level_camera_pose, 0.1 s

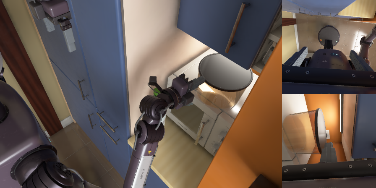R 205 592 549, 80 6 59, 5 -100 3, 0. L -226 406 545, 0 100 0, 66 0 -75, 110. Camera 1040, 0 77 64, 100 0 0
R551648387580506559505400503000 L444602386500600500566500425110

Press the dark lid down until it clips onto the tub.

R542648381580505559504400503040
